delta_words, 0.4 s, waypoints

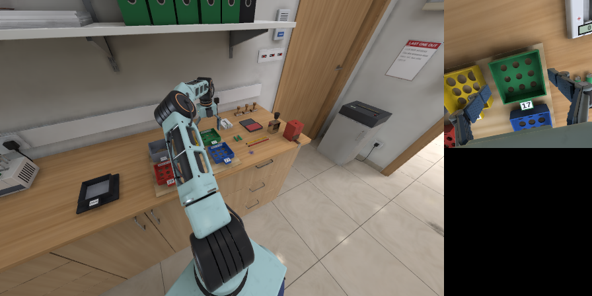R -83 533 736, 0 100 0, 89 0 46, 125. Base. Camera 598, 0 67 74, 100 0 0

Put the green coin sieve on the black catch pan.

R right 3 down 33 near 1 tipaway 0 B500500500
